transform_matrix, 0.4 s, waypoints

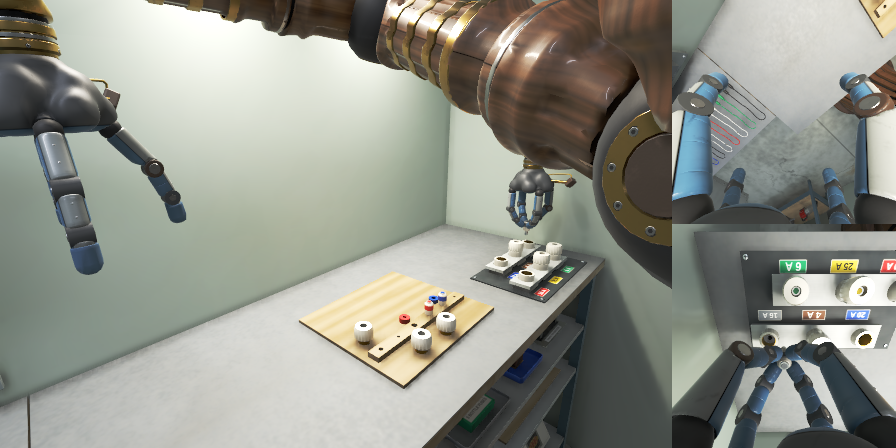R 541 -725 126, -1 1 -100, 71 71 0, 15, tips 0 -17 178, 17 -1 178, 0 18 178, -18 0 178. L 578 453 391, 0 0 -100, 0 -100 0, 195, tips 0 110 179, 110 0 179, 0 -110 179, -110 0 179. Base. Camera 95 468 501, 74 -61 -30, -65 -76 -5
right matrix: -0.708 0.707 -0.009 0.541 0.707 0.708 0.009 -0.725 0.013 0.000 -1.000 0.126; gripper: 0.015; thumb: 0.000 -0.017 0.178; index: 0.017 -0.001 0.178; middle: 0.000 0.018 0.178; ring: -0.018 0.000 0.178
left matrix: 1.000 -0.001 -0.002 0.578 -0.001 -1.000 0.001 0.453 -0.002 -0.001 -1.000 0.391; gripper: 0.195; thumb: 0.000 0.110 0.179; index: 0.110 0.000 0.179; middle: 0.000 -0.110 0.179; ring: -0.110 0.000 0.179
base: 0.000 0.000 0.000

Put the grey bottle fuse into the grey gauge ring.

right matrix: -0.713 0.702 -0.006 0.543 0.702 0.713 -0.002 -0.756 0.003 -0.006 -1.000 0.104; gripper: 0.000; thumb: 0.000 -0.006 0.172; index: 0.001 0.000 0.168; middle: 0.000 0.002 0.169; ring: -0.002 0.000 0.169
left matrix: 1.000 0.000 -0.002 0.578 0.000 -1.000 0.000 0.453 -0.002 0.000 -1.000 0.391
base: 0.001 0.000 -0.001
